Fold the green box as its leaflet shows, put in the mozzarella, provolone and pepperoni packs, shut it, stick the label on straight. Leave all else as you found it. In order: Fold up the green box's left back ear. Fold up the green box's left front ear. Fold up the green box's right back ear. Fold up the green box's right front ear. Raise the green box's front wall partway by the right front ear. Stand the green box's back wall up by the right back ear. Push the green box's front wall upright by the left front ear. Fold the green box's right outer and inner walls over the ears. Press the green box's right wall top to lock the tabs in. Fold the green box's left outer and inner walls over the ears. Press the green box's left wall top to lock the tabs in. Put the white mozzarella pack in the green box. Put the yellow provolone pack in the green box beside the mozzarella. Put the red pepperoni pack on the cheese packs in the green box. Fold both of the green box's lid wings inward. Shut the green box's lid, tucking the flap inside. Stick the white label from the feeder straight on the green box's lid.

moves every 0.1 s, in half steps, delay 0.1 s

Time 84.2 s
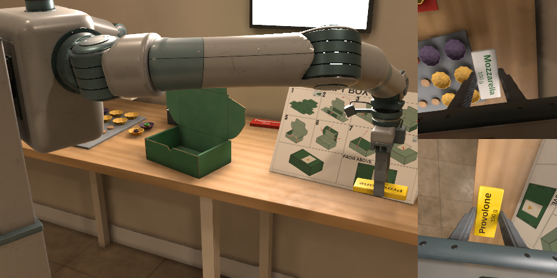C521 R602631511504600499545499589054e549535449 L405631731503600499552500585054e347538673

R374466555501454498500 L556486352498456499497
R370474555501450498500 L555492350498454499497
R368478555501450496500e500480511 L556496348498454499497
R368480555501450496500 L556498348498454499497
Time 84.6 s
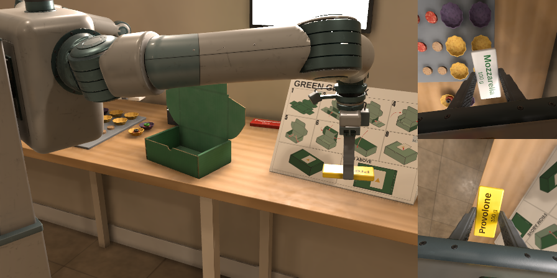C521 R582625520506600500523499597054e548531445 L414627709503600500532499595054e340536671

R368480555501450496500 L556498348498454499497
R368480555501450498500 L556498348498454499497
R367480556501450498500e508480546 L556498348498454499497
R367480556501450498500e510478559 L556496348498456499500
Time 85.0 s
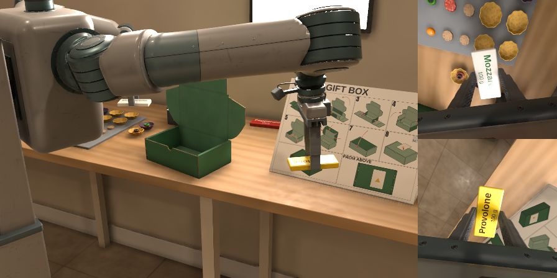C521 R561622529509600502495498600054e548527447 L423627685503600501507499600054e341535671

R367478556501448496500e509474566 L556498348498456499497
R368478555501448496500e509476572 L555498350498456499497
R368478555501450496500e508478586 L555498350498454499497
R368480555501450498500e506478596 L557496350498454499500
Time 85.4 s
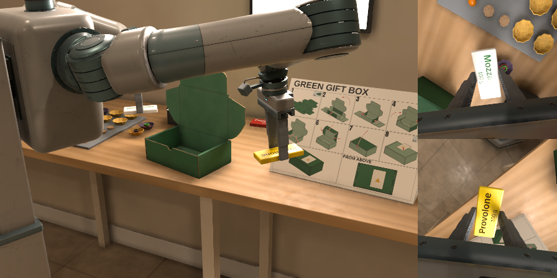C521 R540619538510599505467499595054e549523456 L433627661503600502482499598054e351533673

R368480555501450498500e503476604 L561494352498454499500
R368480555501450496500e498474613 L569490357498454499500
R376480551501452496500e493476613 L578484363498454499500
R409486536501464498500 L588480371498454499500
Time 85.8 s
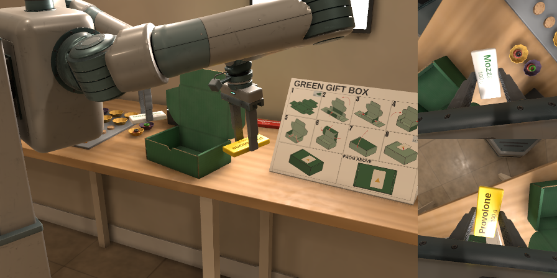C521 R520616548511599508443500582054e550519472 L443626638502600502458499591054e371531675

R447490521 L596476376499454497500
R479496505 L601476380499452497500
L603484387499454497500e660490450
R499498497500500500497 L587526418498464499500e630518457
